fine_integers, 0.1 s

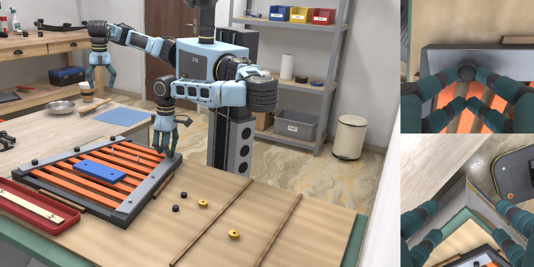R 400 -240 198, 0 0 -100, -94 34 0, 60, tips 19 -38 131, 19 38 131, -19 37 131, -19 -38 131. L 362 220 72, 0 1 -100, 80 60 0, 14, tips 18 15 130, 19 -15 130, -19 -8 128, -19 7 128. Base. Camera 914 1172 587, -54 -75 -38, -82 57 4
40013,-24037,19817,-18035,25693,2,5986,1877,-3824,13148,1857,3782,13093,-1857,3744,13138,-1857,-3768,13125,36229,21985,7167,-14073,-28063,-95,1403,1834,1480,13026,1857,-1544,13049,-1857,-790,12818,-1857,665,12797,0,0,0

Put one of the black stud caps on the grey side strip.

40008,-24033,19818,-18035,25694,-3,5982,1876,-3845,13149,1857,3763,13164,-1857,3779,13139,-1857,-3804,13126,36227,21967,6766,-14074,-28067,-92,0,1834,910,12804,1857,-588,12717,-1857,-723,12731,-1857,605,12709,-4,1,4
